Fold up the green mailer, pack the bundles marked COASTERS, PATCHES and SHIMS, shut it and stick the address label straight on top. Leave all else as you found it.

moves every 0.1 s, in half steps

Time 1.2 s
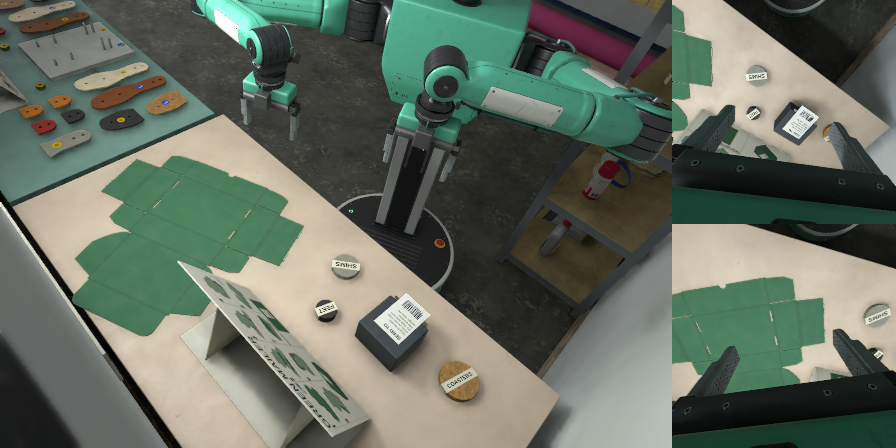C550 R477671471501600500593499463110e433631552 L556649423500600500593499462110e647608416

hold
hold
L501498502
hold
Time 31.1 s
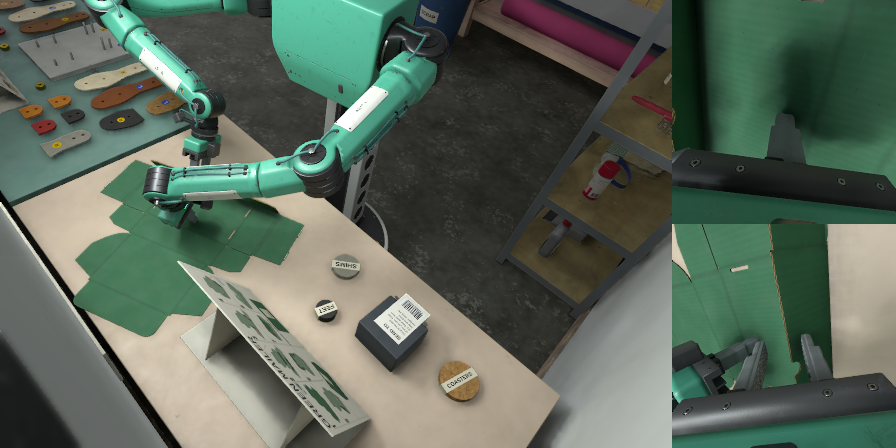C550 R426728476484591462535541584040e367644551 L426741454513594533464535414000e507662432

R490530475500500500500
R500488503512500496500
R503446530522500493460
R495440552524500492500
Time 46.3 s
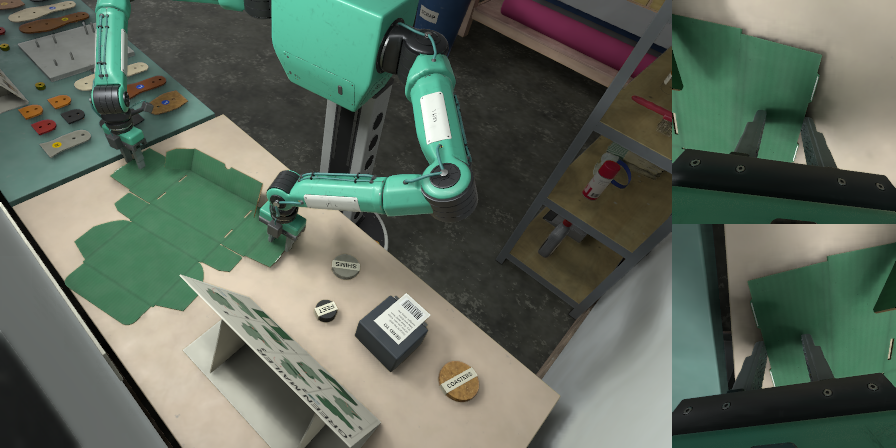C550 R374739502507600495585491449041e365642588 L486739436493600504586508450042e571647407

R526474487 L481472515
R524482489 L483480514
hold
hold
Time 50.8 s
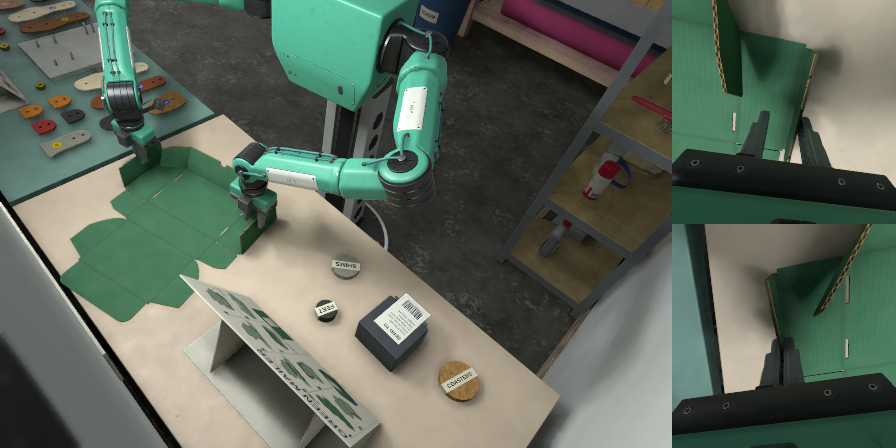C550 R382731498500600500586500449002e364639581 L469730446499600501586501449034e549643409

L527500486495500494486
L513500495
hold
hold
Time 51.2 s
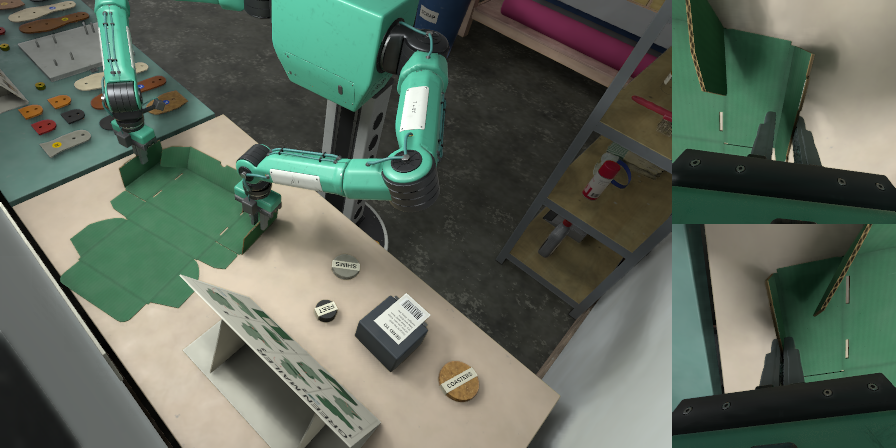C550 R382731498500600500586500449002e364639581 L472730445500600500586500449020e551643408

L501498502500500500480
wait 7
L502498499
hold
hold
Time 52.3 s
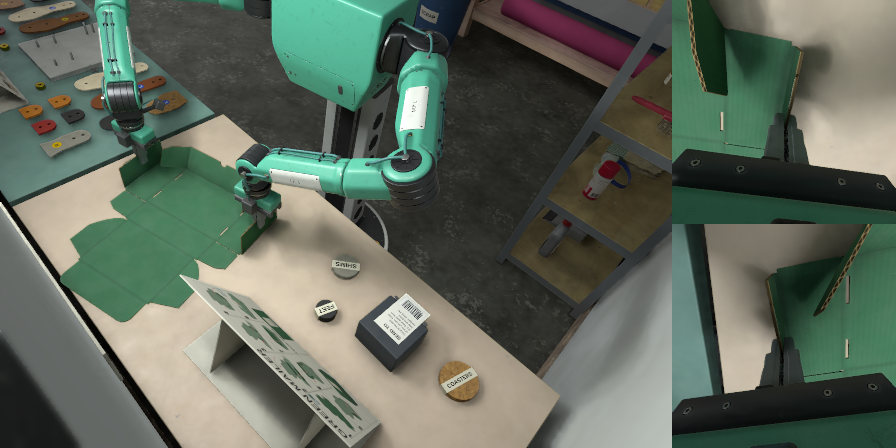C550 R382731498500600500586500449002e364639581 L472730445500600500586500449002e550643408

R520502490495500494518
R537504479492500486532
R550506473487498477500
R547506476484498470508
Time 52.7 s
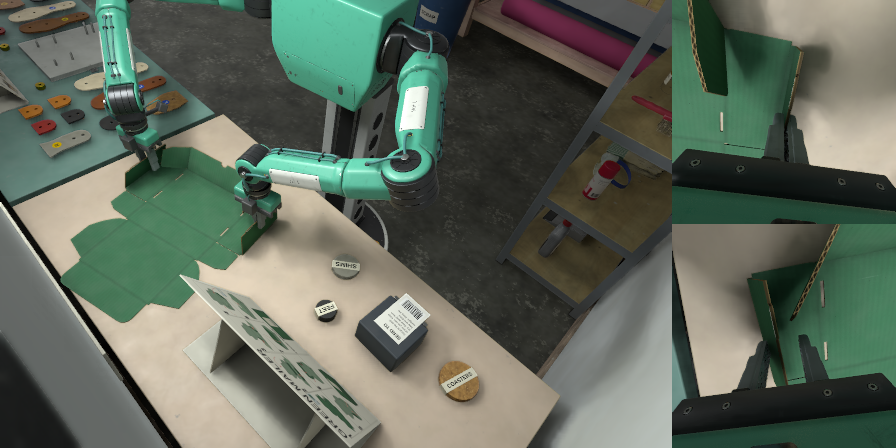C550 R389732493512599493585486450037e364641581 L472730444501600499586499449002e550642408

R538508480481500466500e501516512
R533510484480502468500e502518516
R529512485483502472500e501518512
R524514489487500477500
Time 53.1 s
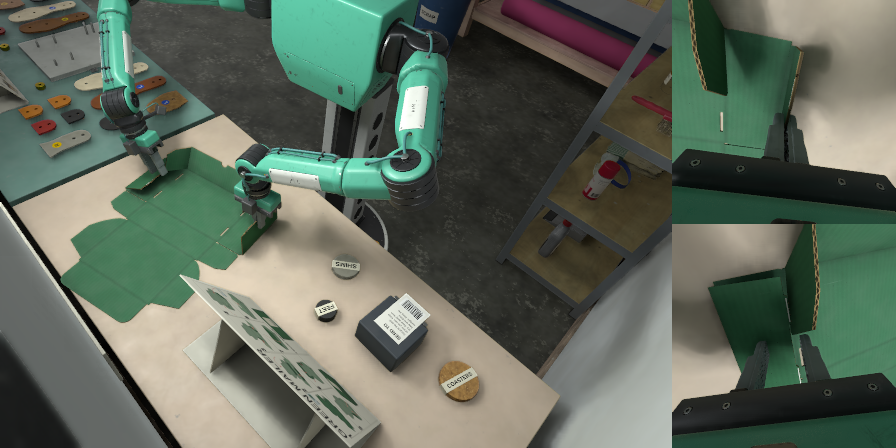C550 R395735490533592481579462453037e364644584 L472730445501600499586499449002e550642408

R518512491
R512506496
R501488502507500512500
R487472510514500525497
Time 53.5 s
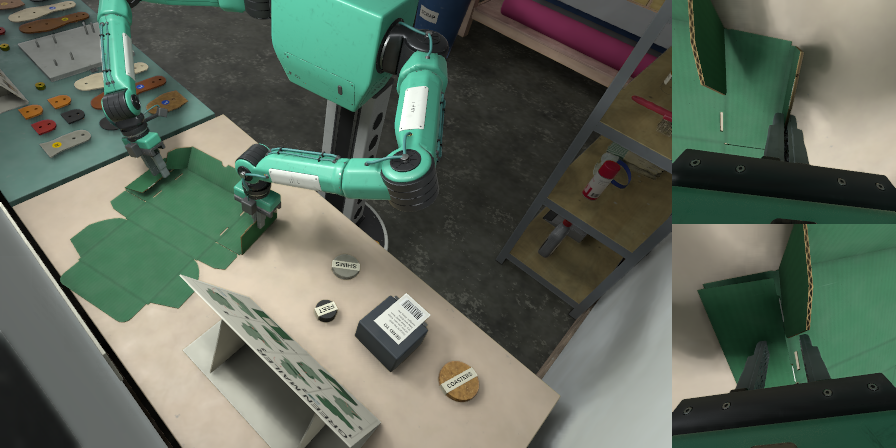C550 R396735489530594482581465452036e364645583 L472730445500600500586499449002e550642408

R472466517519500534500 L503500500
R463474524520500535500
R449488529520500535500
R445498533517500532486e499480486
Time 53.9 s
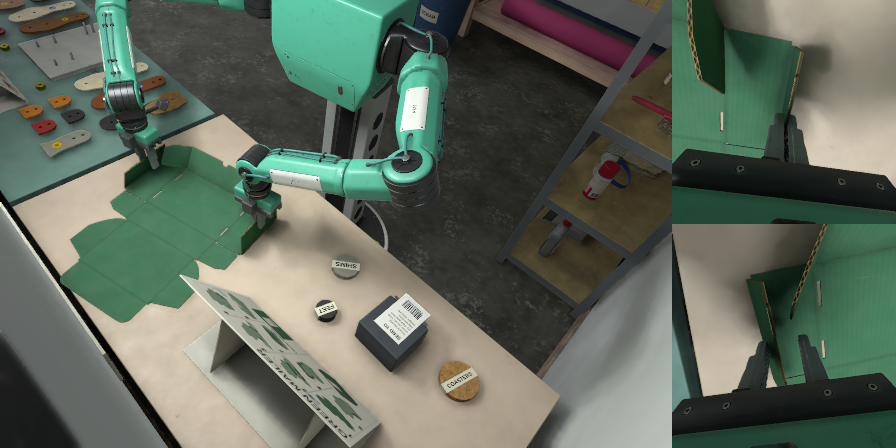C550 R387731495506600496586493449023e364640581 L472730445500600500586500449002e551643408

R457500526512500521500e499486493
R477498516
R491498507
hold
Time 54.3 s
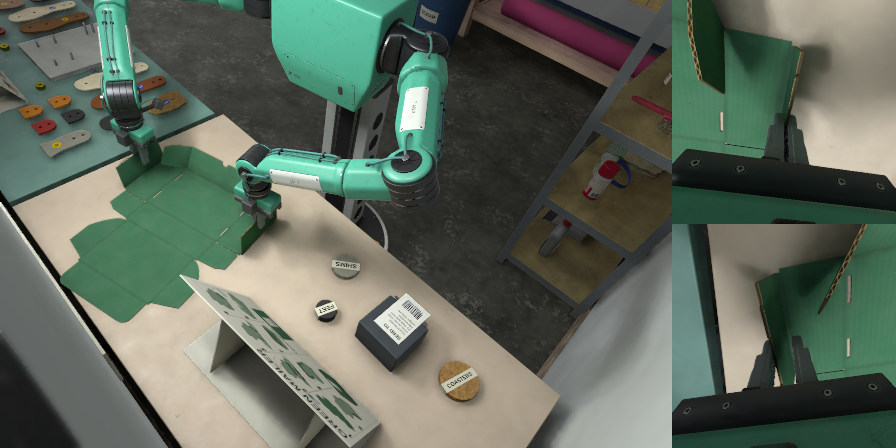C550 R382731498500600500586500449020e364638581 L472730445500600500586500449002e551643408

hold
R504498499500500500480
hold
hold
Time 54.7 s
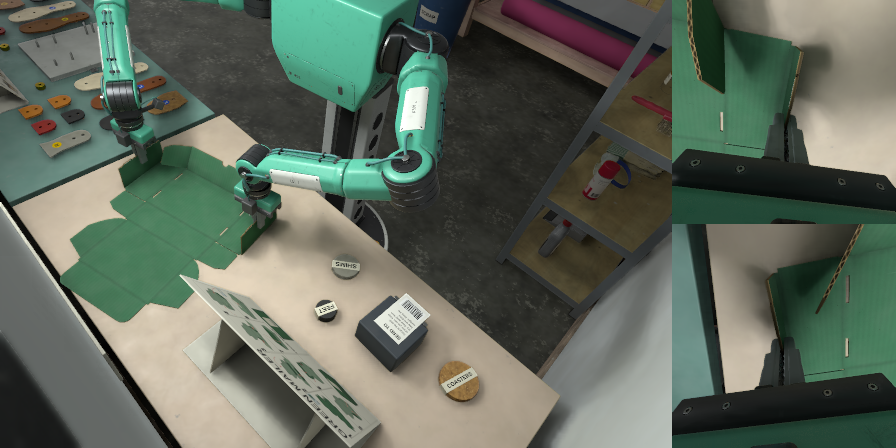C550 R382731498500600500586500449002e364638581 L472730445500600500586500449002e551643408

hold
hold
hold
R503476500 L502476499
R508454497 L500454500
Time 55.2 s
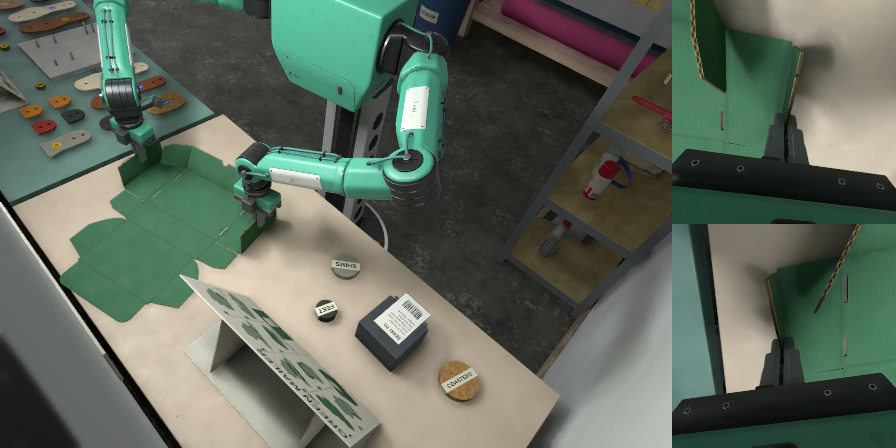C550 R382728497500600500586500449002e364638582 L472727444500600500586500449002e551642408

R518436491 L488436507
R530432484500498500500 L475434517e476466501
R546438474 L457438526
R550450473 L454450529
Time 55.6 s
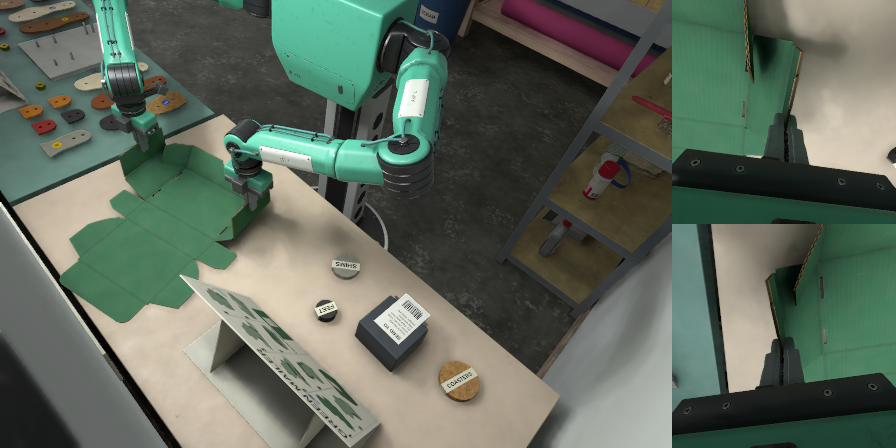C550 R388715494499600501586501449002e364633580 L466714448501600499586498449002e546635409

R536470482 L470470521
R516490495 L491490507
R492512509 L515512493
R474526518 L533528484
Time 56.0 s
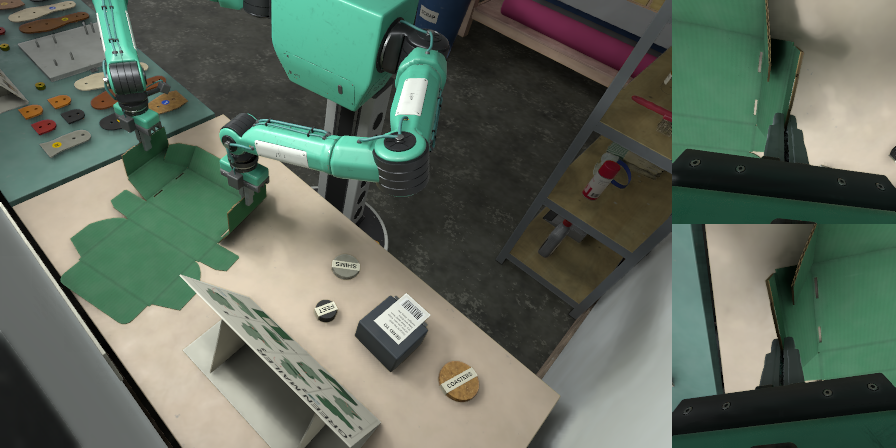C550 R390714493500600500586500449002e364633578 L464713449501600499586499449002e544634409

R468536520 L536540482e534520491
R472538517500500500528 L530542484501498502528e528516493
R484530512e499506506 L521530488
R491512502e499496496 L510512490
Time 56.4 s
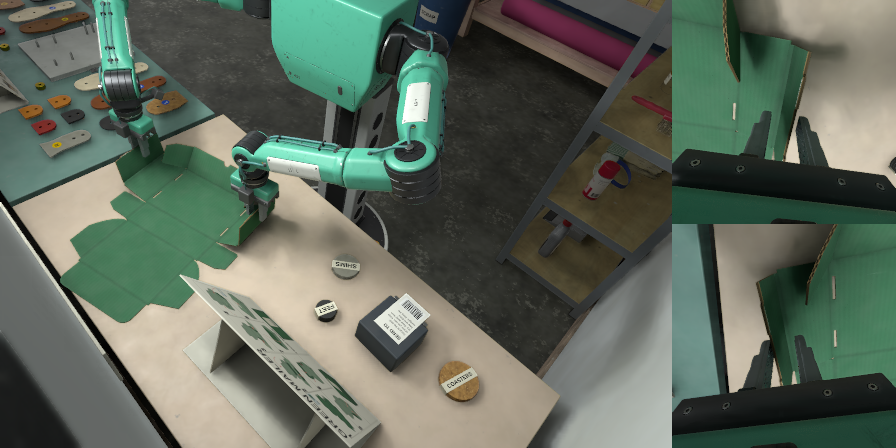C550 R384722496500600500586500449025e364636582 L470721445500600500586500449030e550637408

R487480474 L489482476
R479458448500500500520 L468462456500500500520
R474462431 L454462442
R472480425 L452480436
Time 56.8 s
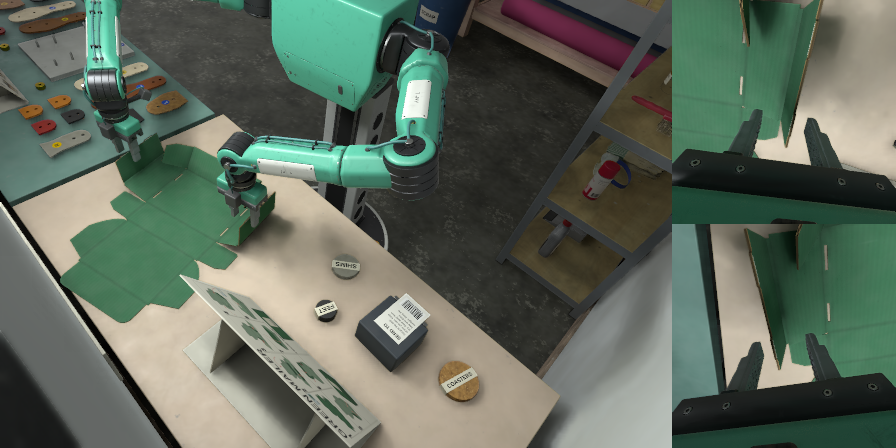C550 R379716487500600500586500449050e364634575 L464715437500600500586500449050e549635408

R474500424e505502425 L452500439
R476516430499500498490e507508428 L456518443501500502490
R482538448498500497500e507520444 L468540456501500504500
R488558469496500495500e508532461 L482560474503500508500
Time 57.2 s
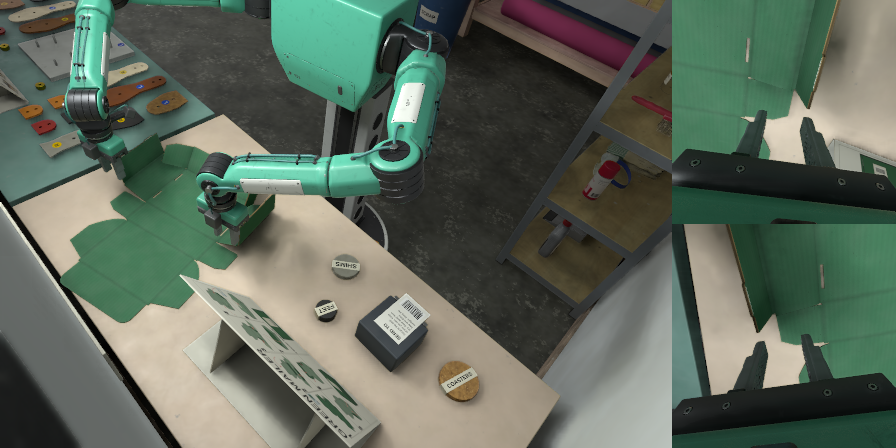C550 R373722471503600499586497449040e365635561 L454721424498600502586502449040e543639410

R496574485494500492500e504538476 L490574487503500510500
R500576497493500491500 L500578497504500512500e502552503
R503550500e504532492 L504552502
hold
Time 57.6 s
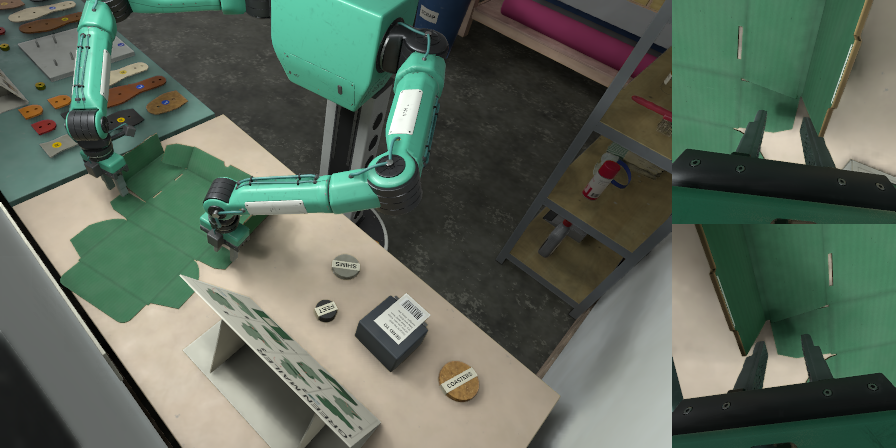C550 R372735470508600496586491449040e366642558 L453734423493600504586508449040e544647410

hold
R501496502 L503498500
hold
hold
R503522498 L502522499
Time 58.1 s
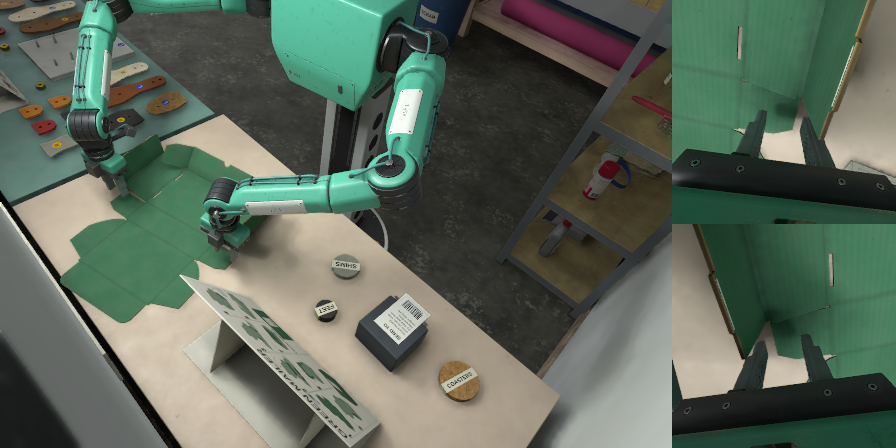C550 R372735470508600496586491449040e366643558 L453734422493600504586508450040e544647410

R505544496 L502544499
R508540497 L498540501
R509520495 L495522504
R513506495 L492506509
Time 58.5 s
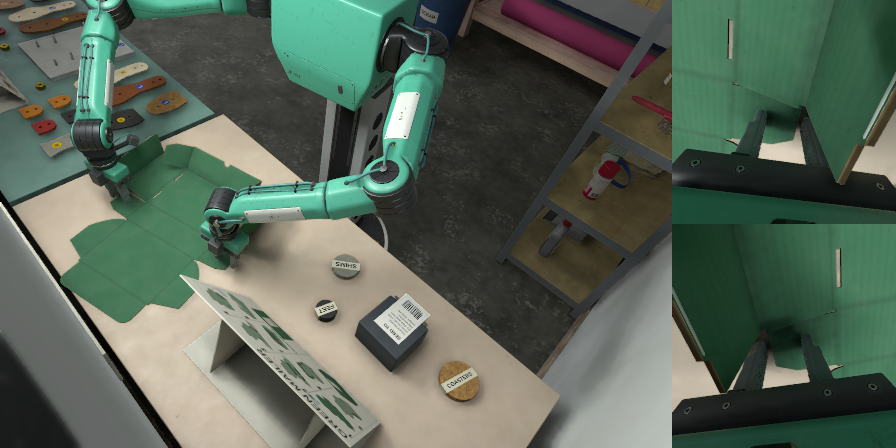C550 R373742470507600496586492449040e367646556 L453741422493600504586508450040e542652411

R518506491499500498500 L487506513
R518504491 L487502510
R513500495 L493498508504502505500
R513492495498498494500 L493492508
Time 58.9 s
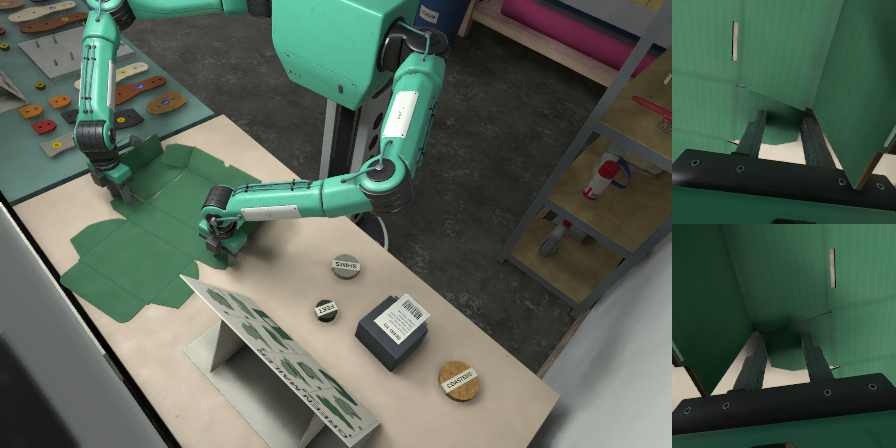C550 R374742469506600496585493449041e367647555 L451741423493600503586507449040e541652412

R513484495 L493484508504500505500
R516478495 L492476509
R518472494 L490472510
R519470492496498495500 L487468513
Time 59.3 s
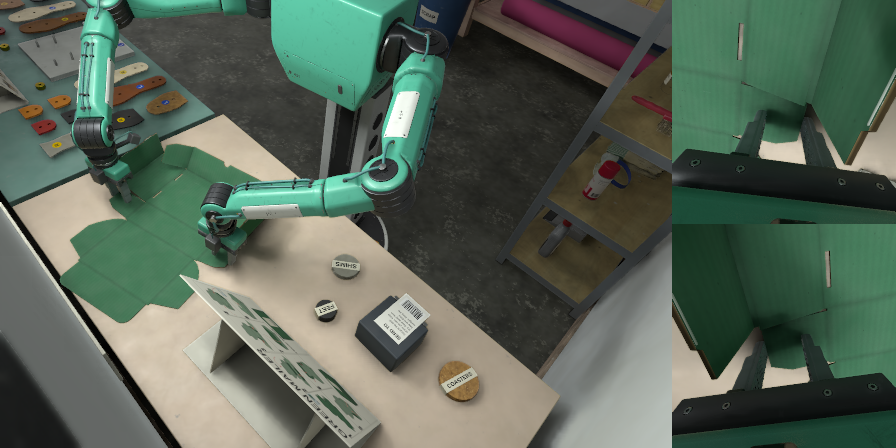C550 R374739469507600496586492449041e366645556 L451739423493600504586508450041e542651411

R523468490e499490496 L485468514504500505500
R526468487495500494500e499486493 L480468516505500506500e490486500
R532468485497500492500 L476468518506502508500
R536468482494498489500 L470468523506502511500
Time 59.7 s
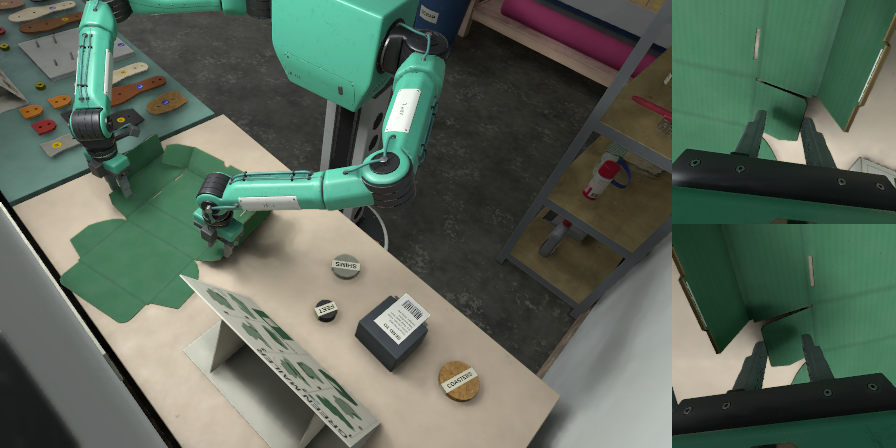C550 R377731467508600495585490449041e366641556 L449731424492600505586510450041e541646411

R539476482493498488500 L470476523507500512500
R541482481492498486500 L466480524508500514500
R539490482493498485500 L467488523510502515500
R530500487495498487500 L478498517
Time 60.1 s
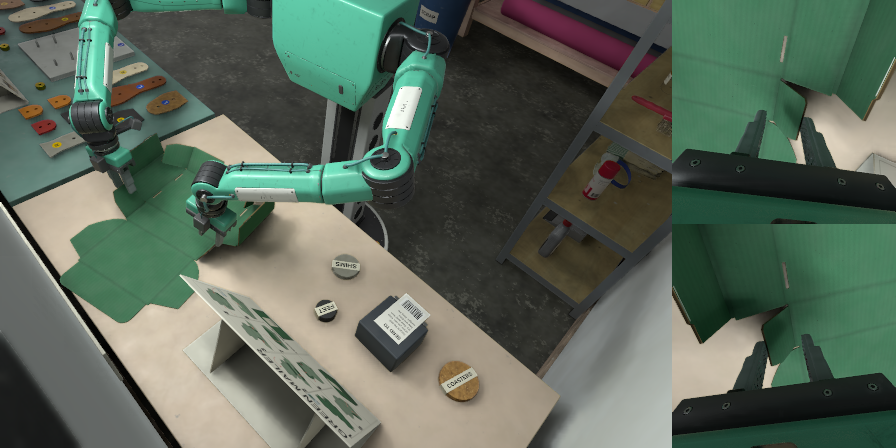C550 R382725464514599491585483450040e366641556 L443724428485598508585517450040e540646411

L489508511505500506500
hold
hold
hold
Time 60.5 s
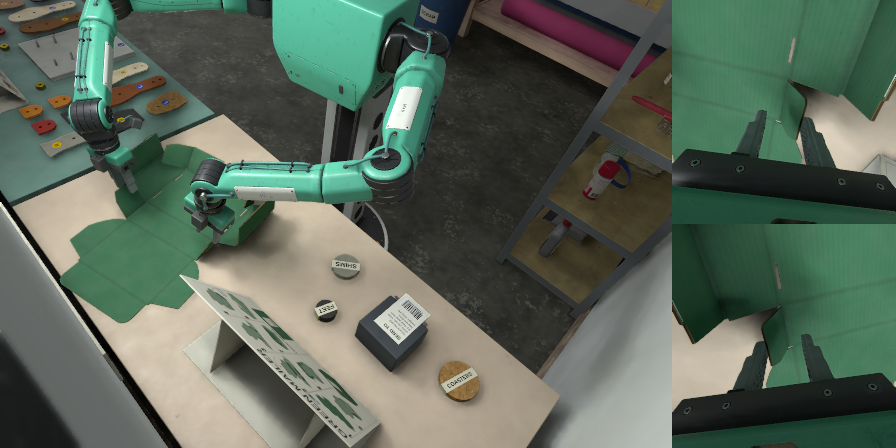C550 R383724463516598490584481450040e366641556 L442723428483598509585519450040e540646411

R523510490495500491500 L485510514506502508500
R538504483493500488500 L472504522509502511500
R548508477493498485500 L459506529510500513500
R551514475492498483500 L456514532508500514500
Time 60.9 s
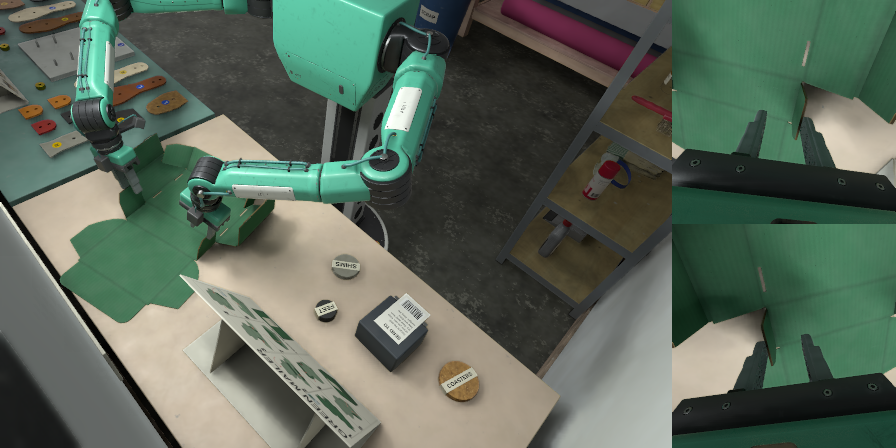C550 R388722460521597487583475451040e366642556 L437721431478597512583525451040e538647412

R551524475493500485500 L456524532508500514500e477524510
R546532477495500487500e507522479 L459532529510500513500
R541540481496500488500 L463540527509500508500
R535538483496500488500 L469542522506500508500
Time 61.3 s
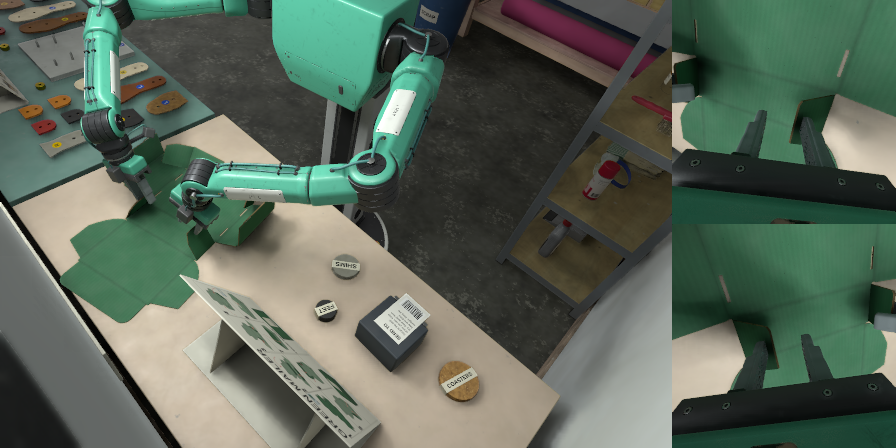C550 R398727455530594483581466452040e367646552 L428726437471594518581534453040e533652414

R532524485494500492500 L475524520505500509500
R525522493495500494500 L487522515505500509500
R516524498495500494500 L494524512503500508500
R507524499496500495500 L500526503502500506500
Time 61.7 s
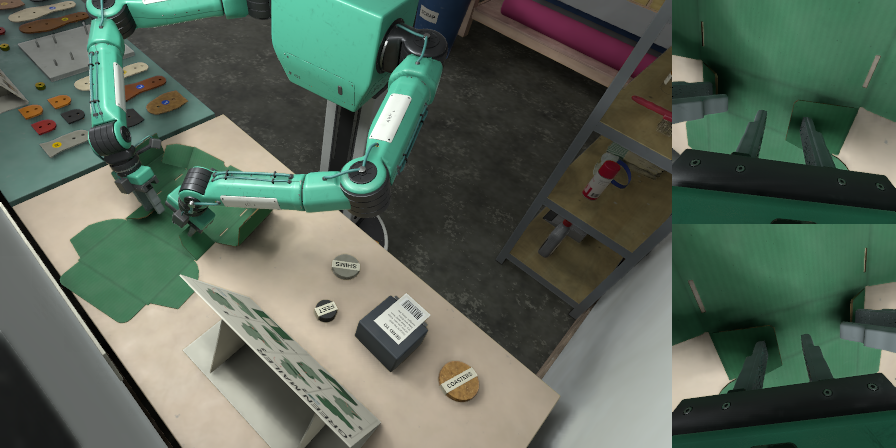C550 R402732452534592480579460453040e368651550 L424731440466592521579540454040e532658416

R498520501 L504522499
R495510504502500503500 L509510495498500497500
R486488511508500514500 L520486490492500486500
R477466516513500523492e499456483 L529466485488500479492
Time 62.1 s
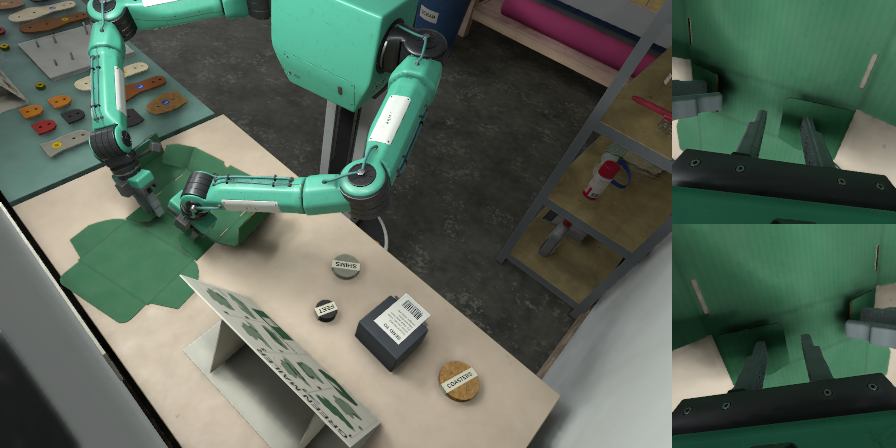C550 R401735453534592480579461453040e368651550 L425735439467592520579539453040e531658416

R475468517510500520500 L529474485497502474500
R480482513507500512500 L525492486509504473500
R481494512506500508500 L522504486516504472500
R480492510505500509500 L519504485516504472500
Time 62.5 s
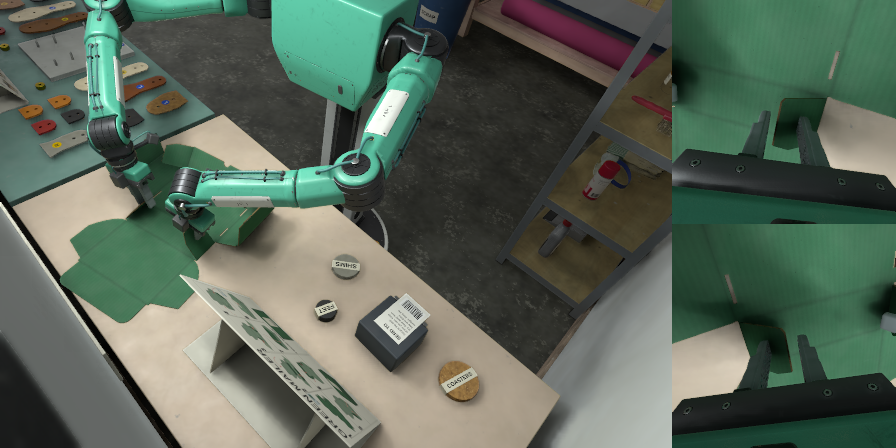C550 R395730456522597487583475451032e368645550 L430731435488597523585522452032e527654417

R481492512505500509500 L520502487516506472500
R484492512505500509500 L523502487516506472500
R484492512505500509500 L523502487515504473500
R486492511505500506500 L521502488515504473500
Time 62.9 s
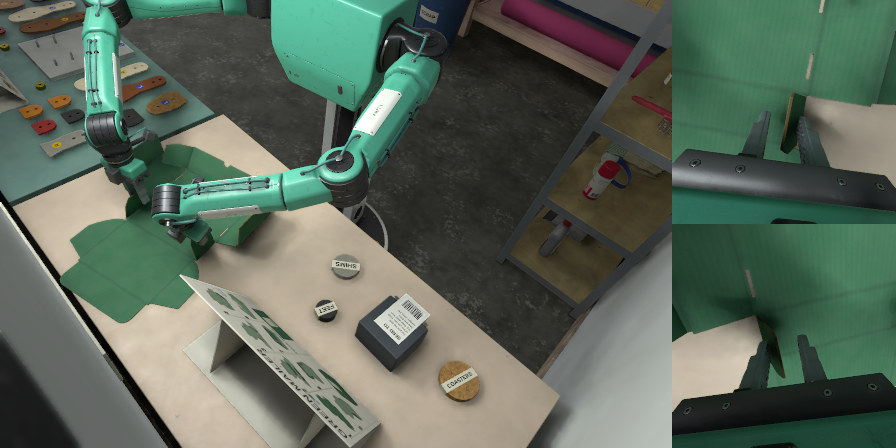C550 R391729459515598491585482450032e367642550 L434732432509593534587510451032e519657422

R492494506502500503500 L520502487516504475500
L520502487516504475488
R501498502 L518500491508502484500
L513498495
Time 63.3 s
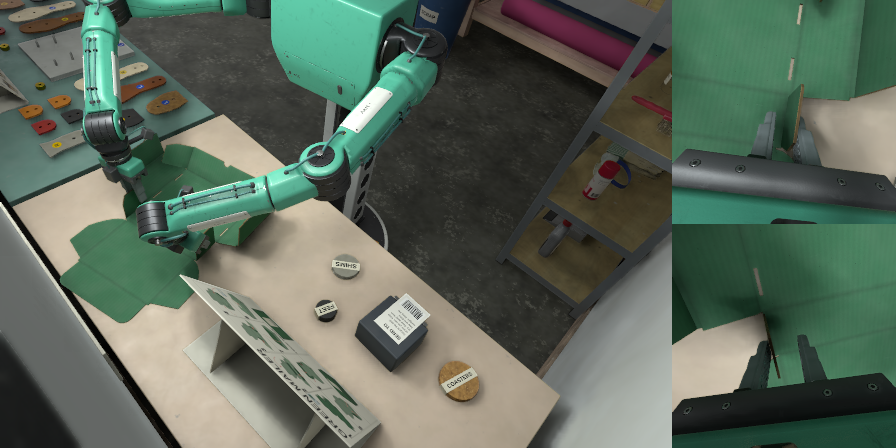C550 R390728459514599492585484450032e367642551 L438733429525586543586500449020e511659427

L510498497500500500500
hold
hold
L501498502500500500480
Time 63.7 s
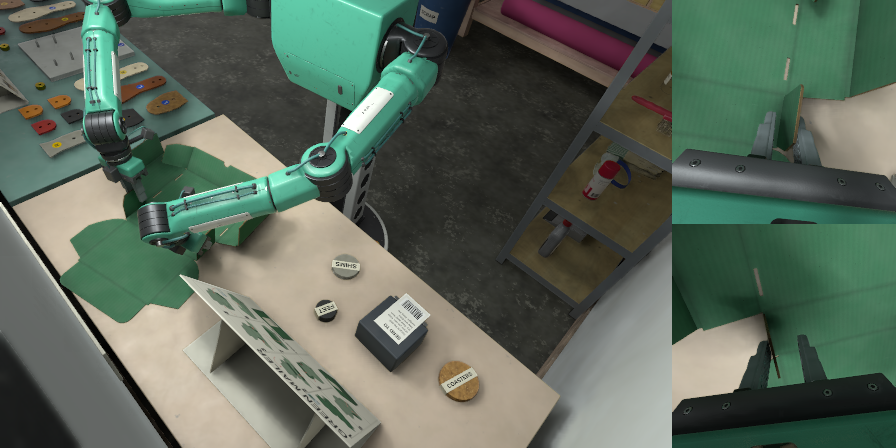C550 R390728459514599492585484450032e367642551 L439733429526586544586500449020e512659427

Le489498506
hold
R503498500
hold
hold
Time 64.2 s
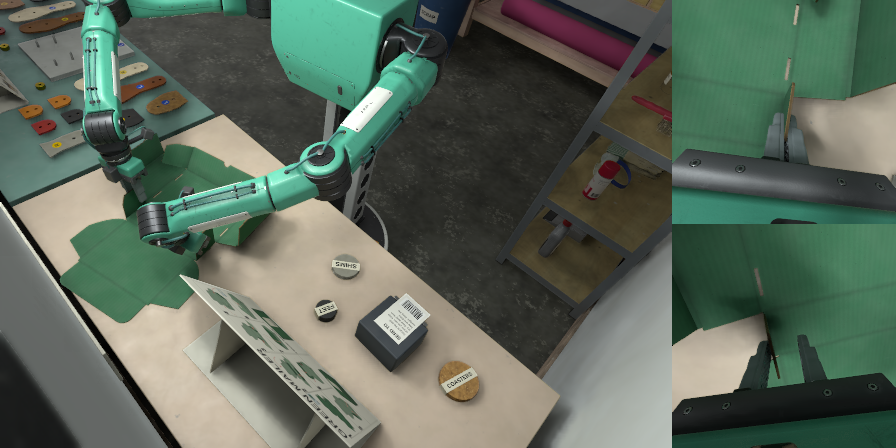C550 R390728459514599492585484450032e367642551 L439733429526586544586500449002e511659427

hold
hold
R504498499 L506498501
hold
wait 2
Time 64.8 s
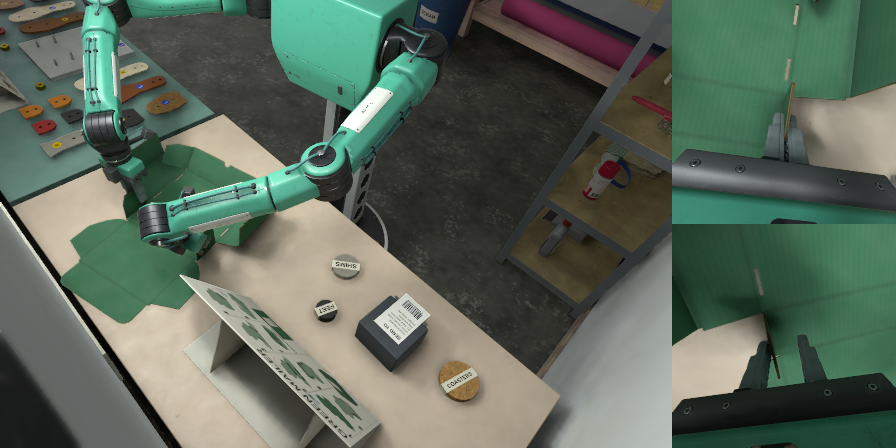C550 R390728459514599492585484450032e367642550 L439733429526586544586500449002e512659427

R500458510501498502500e498476504
R498422520501494502540
R501428530498486501540 L504498502498500501500
R508460539500476503540
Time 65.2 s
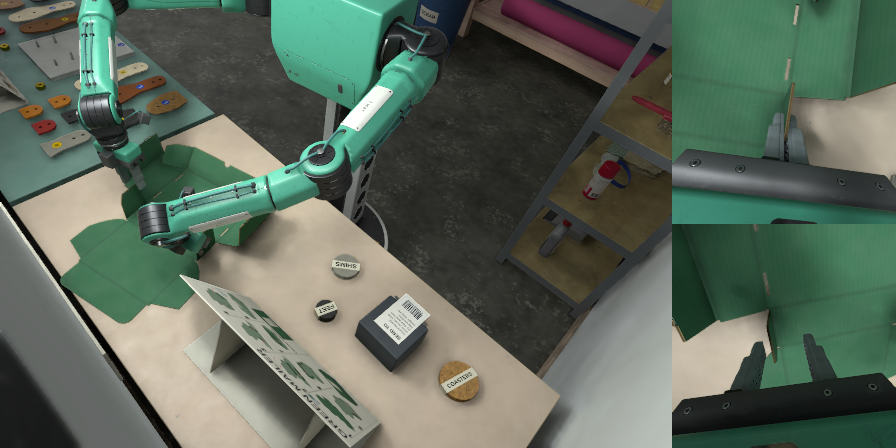C550 R389718462513599492587485452045e366636555 L439733429526586544586500449002e512658427

R512480544500468503540
R515488545500464503528
R516492546500464503500
R516492546498464504500
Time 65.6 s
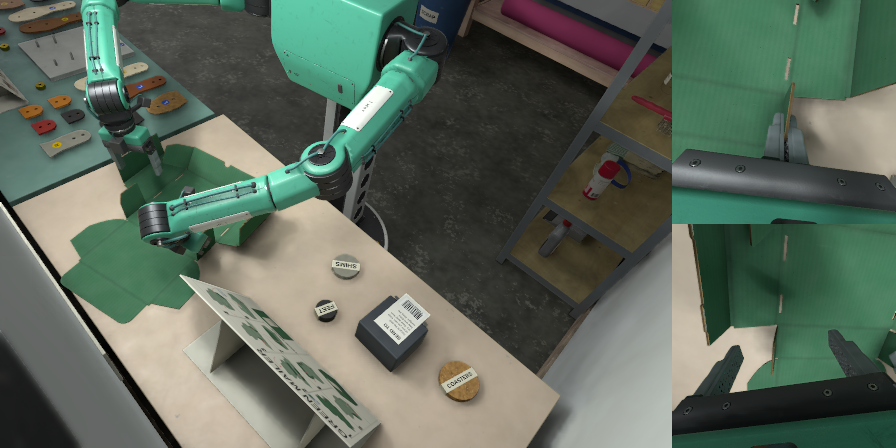C550 R392714472513599495597487478100e365635563 L439733429526586543586500449002e512658427

R516492546498464504500e498492527
R514492547501464504500e497490528
R515490545501464504500e498494524
R516490546500464503500
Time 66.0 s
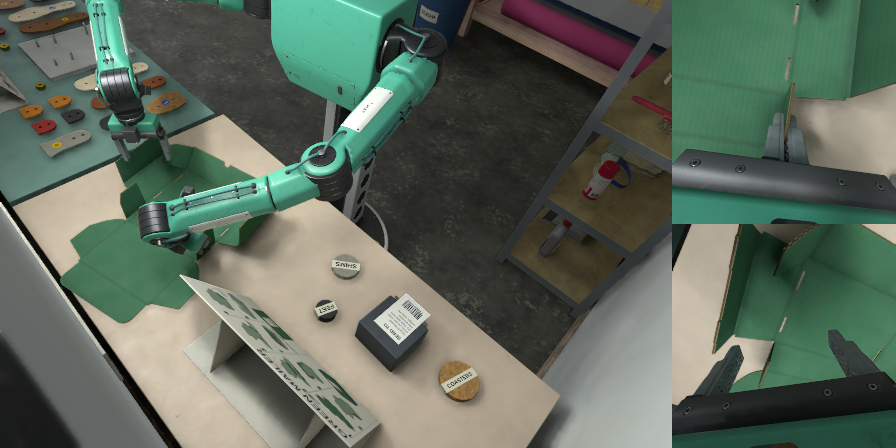C550 R395712482510599497599490505100e364633570 L439733429526586543586500449002e512659427

R515492549500464503500
R515490549498464504500
R517494550498464504500
R518496552501464504500
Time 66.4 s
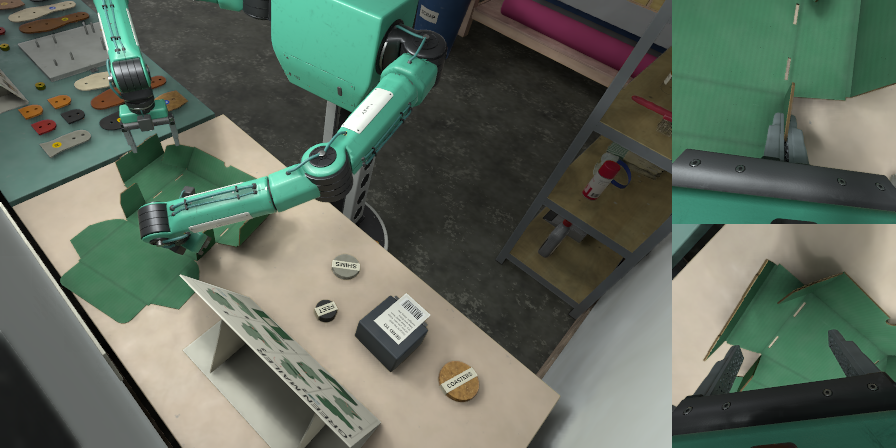C550 R398711493508600498594493532100e364633579 L439733429526586543586500449002e512659426

R519498554501464504500
R522500557500464503500e503498536
R522502561500464503500
R522502561500464503500
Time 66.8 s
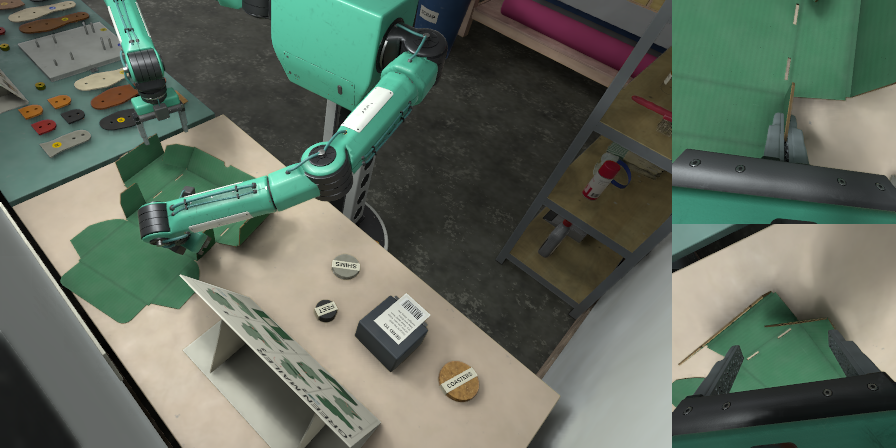C550 R402712505505600500582496557100e365633588 L439733429526586543586500449002e512659427

R524504563500464503500
R525504561498464504500
R525506561498464504500
R524510560500466503500
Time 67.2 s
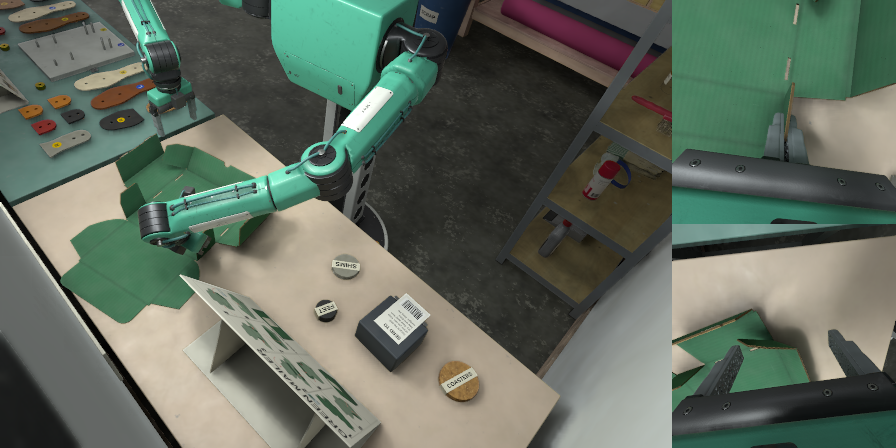C550 R406713519502600500563499577100e367635600 L439733429526586543586500449002e512659427

R519528551500472503500
R516548536500480503500
R510574520501490502500e496518485
R505584503e490518467
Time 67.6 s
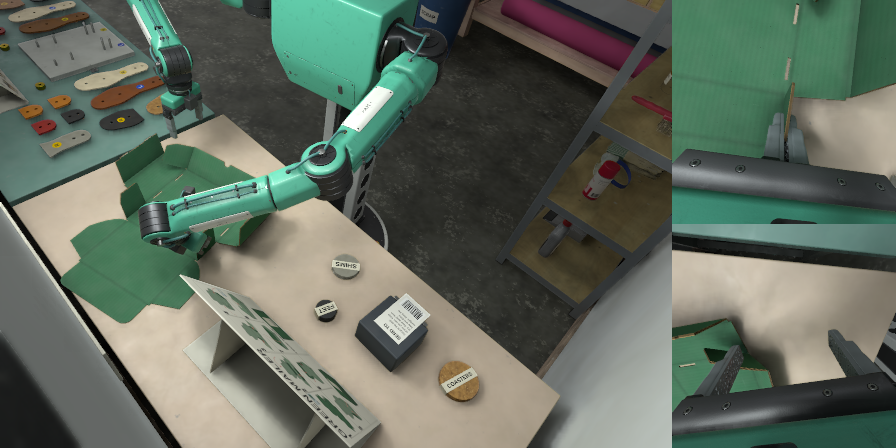C550 R409724527500600500551500586100e368638604 L439733429525587543586500449002e512659427

R498558478e487512451
R495520455
R500498439
R508496435
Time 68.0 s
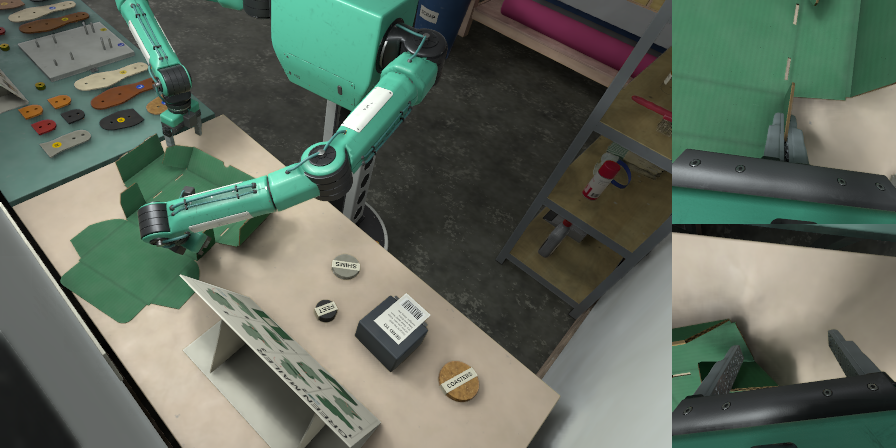C550 R409732519500600500551500586100e365640592 L439733429526586543586500449002e512659427

R519498437
R527498443
R521498468
R508498491
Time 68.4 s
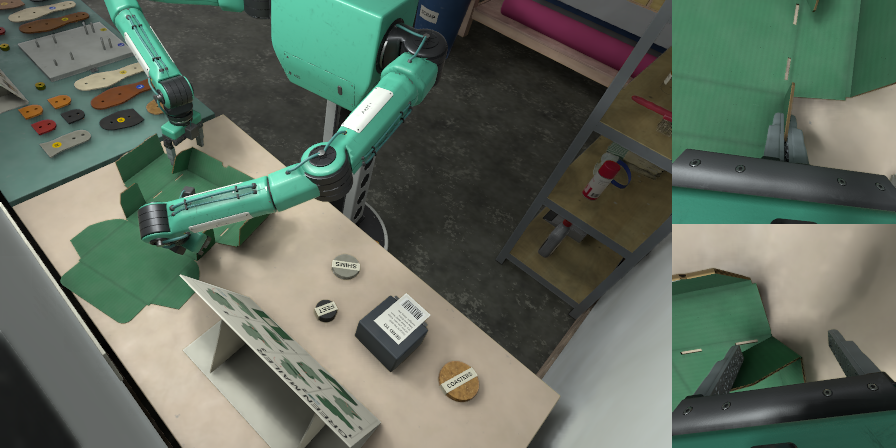C550 R413732507500600501551499586100e364641578 L439733429526586543586500449002e512659427

R503496500
hold
hold
hold
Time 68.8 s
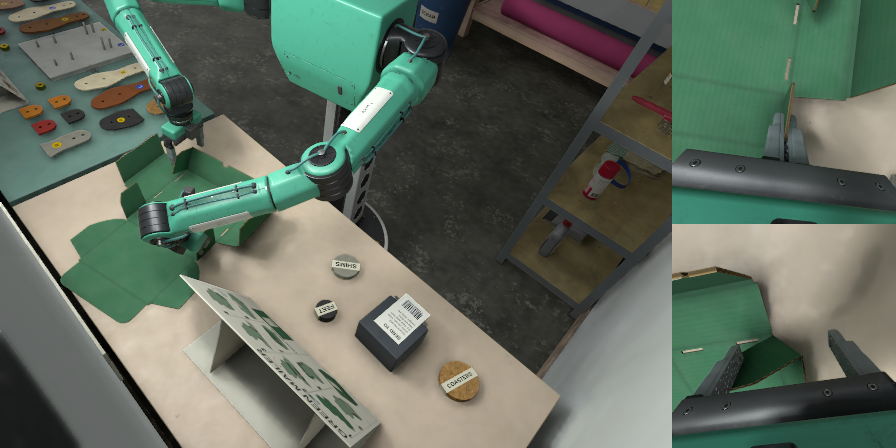C550 R413731507500600500551500586100e364641578 L439733429526586543586500449002e512659427

R521498491
R536498482500500500485e501502453
R540498476e504502444
R533498474500500500471e503502452
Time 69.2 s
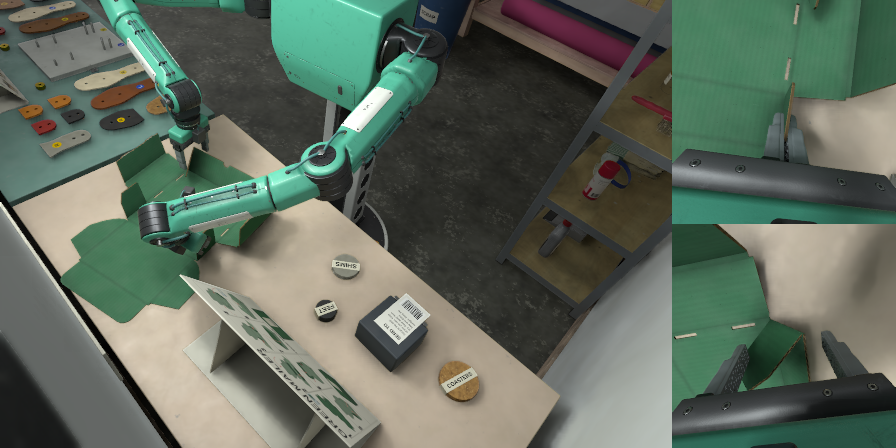C550 R419731503500600500551500586074e364641570 L439733429526586543586500449002e512659427

R524498476
R520498480498500501469
R514500482
R510500484500500500476
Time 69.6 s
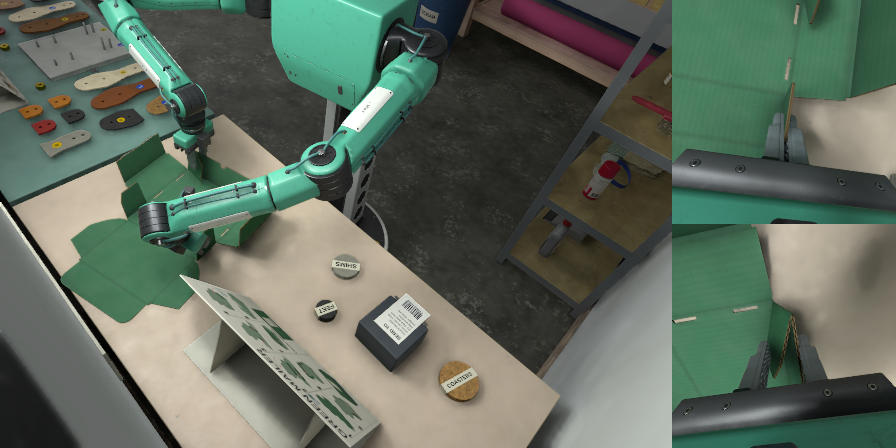C550 R422731499500600500551500586022e365642563 L439733429526586543586500449002e512659427

R505498491 L501498502
R502498496
hold
R503498500500498500517
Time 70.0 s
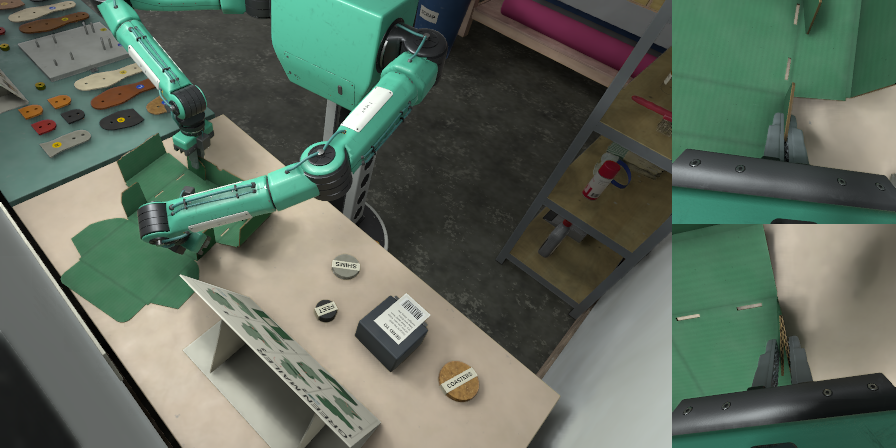C550 R422731497500600500551500586013e365642562 L439733429526586543586500448002e512659427

R496498501
R487498503500500500540
R474500503
R463494501500500500538
